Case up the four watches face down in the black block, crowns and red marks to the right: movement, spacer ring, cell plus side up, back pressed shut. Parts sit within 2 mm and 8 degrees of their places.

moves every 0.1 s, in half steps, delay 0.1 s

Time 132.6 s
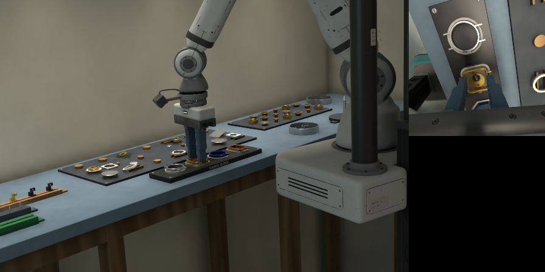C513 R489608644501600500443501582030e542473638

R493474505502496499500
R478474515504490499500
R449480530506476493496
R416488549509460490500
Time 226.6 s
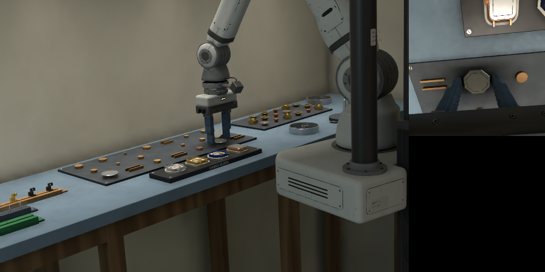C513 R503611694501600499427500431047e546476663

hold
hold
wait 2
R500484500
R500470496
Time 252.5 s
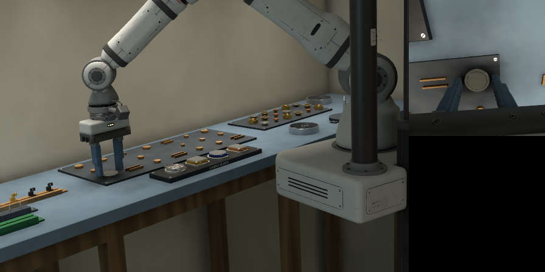C513 R438611633501600500427501432046e512496633

hold
R500500500500500500489
hold
hold
hold
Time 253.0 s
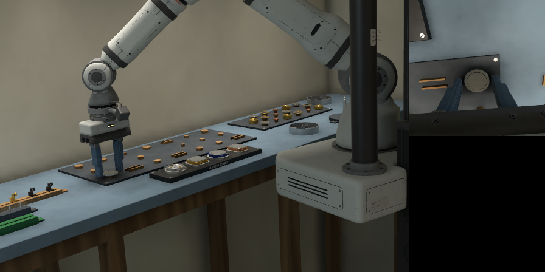C513 R437611633501600500427501432042e512497633

hold
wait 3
R502484499
R504470499
R515460499
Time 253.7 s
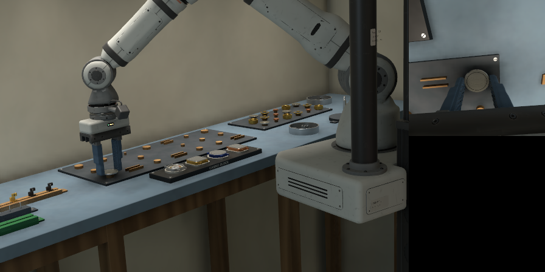C513 R438609633501600500427501432039e512496633

R534462500
R566472501
R596484500
R611496501
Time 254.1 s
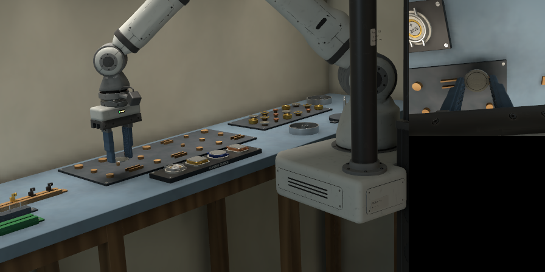C513 R447603633501600500427501432039e519489633

R611504501
R601510502
R588514501
R562516500
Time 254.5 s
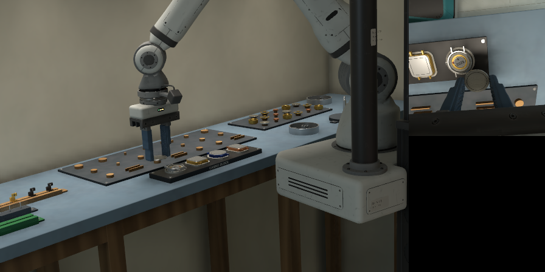C513 R469604633501600500427500432039e532479633

R539514500
R517510500
R506506500
R500504500
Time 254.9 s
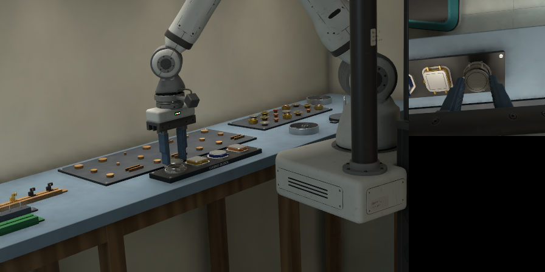C513 R476606633501600500427501432039e536476633

hold
hold
hold
R500504500
R500508500
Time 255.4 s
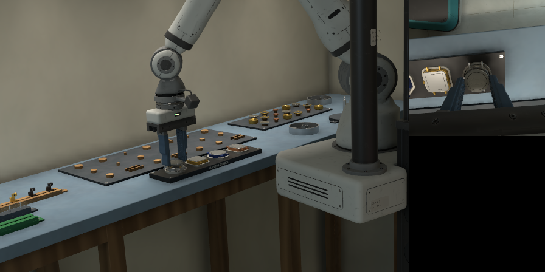C513 R476607633501600500427501432039e536476633

R500508500
R500506500
R500504500
hold
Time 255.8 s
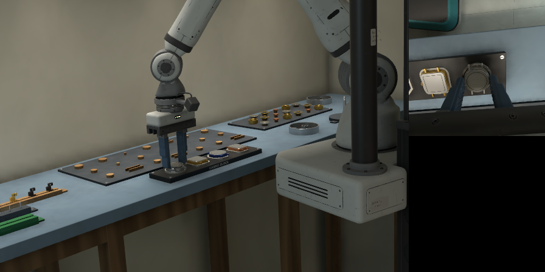C513 R476608633501600500427501432039e534477633

hold
hold
R500500500500500500510
R500500500500500500505
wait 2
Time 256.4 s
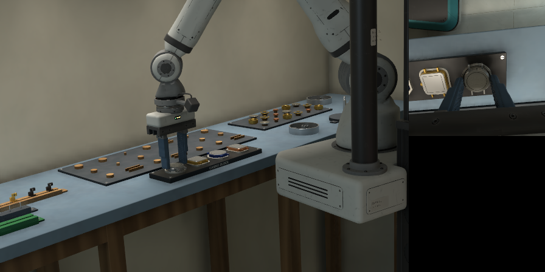C513 R476609633501600500427501432046e534477633

R500498500
R502494499
hold
R501496497
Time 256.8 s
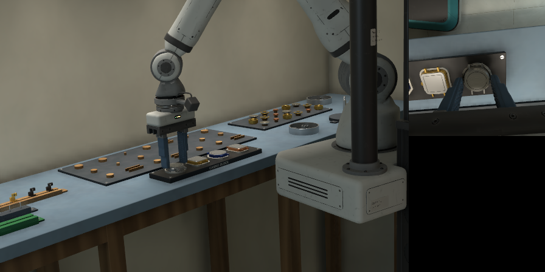C513 R476608633501600500427501432044e535477633

hold
R500498500500500500472
hold
hold
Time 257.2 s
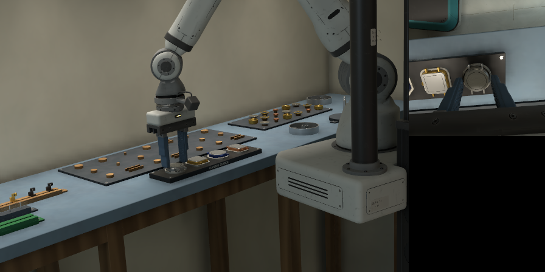C513 R476608633501600500427501432040e535477633

hold
hold
hold
R500502500
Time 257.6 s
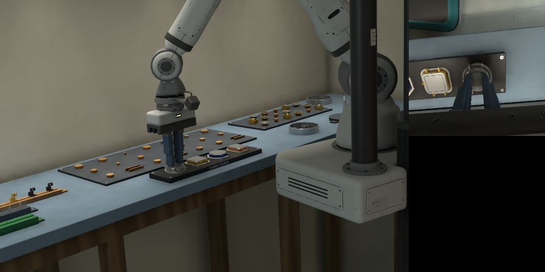C513 R476608633501600500427501432016e535477633

R500508500
R500514500
R500518500
R500524500
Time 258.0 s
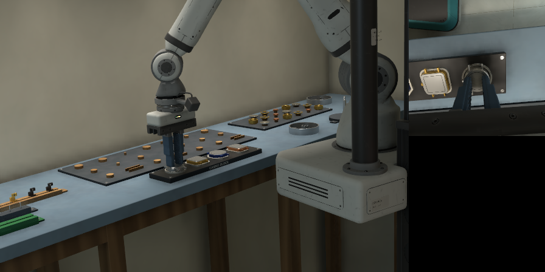C513 R476608633501600500427501432016e534477633

R500528500
R500530500
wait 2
R502510499
R502490499499500498540
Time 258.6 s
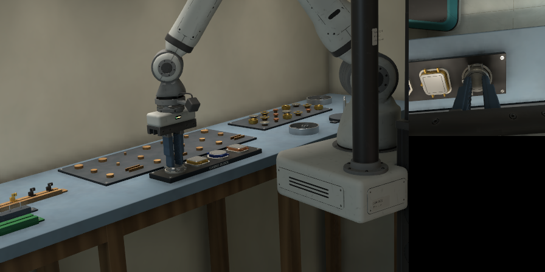C513 R476608633501600500427500432016e534477633

R502476499500500500540
R500460500501500502540
R500438500500500500540
R500414500500500500540
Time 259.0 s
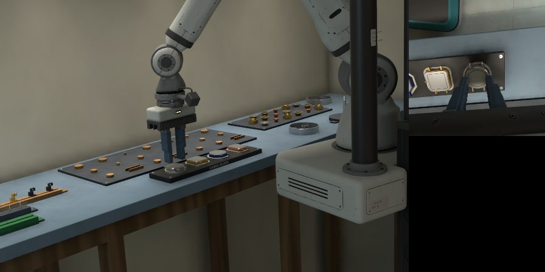C513 R476604633501600500427501432031e538475633

R502400499500500500539
R502400499
R500410500
R500422500
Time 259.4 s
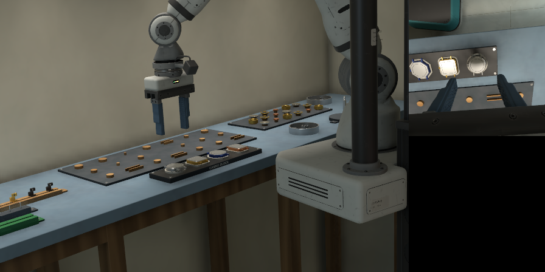C513 R476586632501600500427501432067e549469633

R500444500
R500466500
R500486500
hold
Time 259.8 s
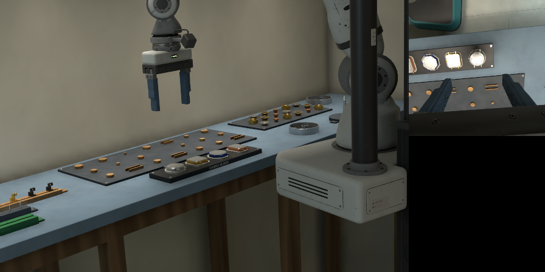C513 R476573633501600500427501432079e556467633

hold
hold
hold
hold
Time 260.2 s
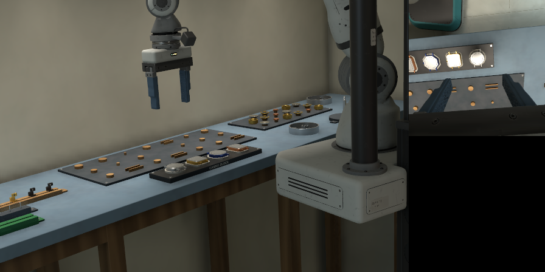C513 R476573632501600500427501432079e556467633

hold
hold
hold
hold
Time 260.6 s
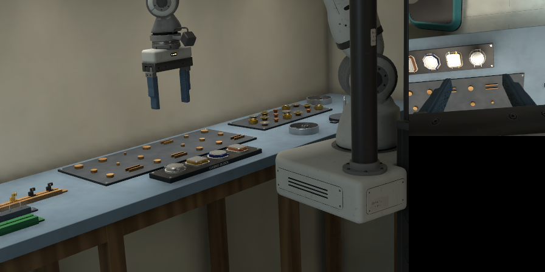C513 R476573632501600500427501432079e556467633

done
